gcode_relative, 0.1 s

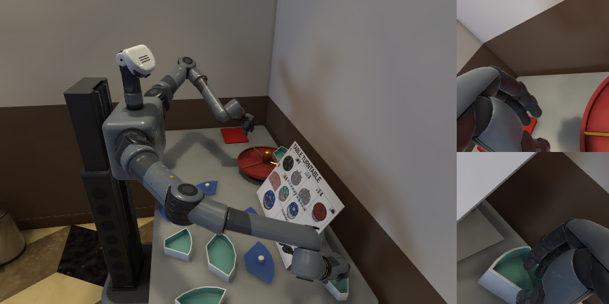R 706 -473 58, 21 11 -97, 87 43 24, 24, tips 17 26 124, 25 67 125, 6 67 125, -13 40 67. L 526 349 152, 7 13 -99, -55 -82 -15, 27, tips 17 -25 124, 25 -69 125, 6 -68 125, -13 -40 66. Base. Camera 349 -1037 841, 5 86 -51, 100 -4 2

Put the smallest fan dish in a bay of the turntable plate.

T1 G91 G1 X0.1 Y0.0 Z-5.6 A0.0 B-0.1 C0.0 S14.9
T1 M100 (thumb) 0.0 1.2 0.0
T1 M100 (index) -0.1 -1.3 0.0
T1 M100 (middle) 0.0 -1.2 0.0
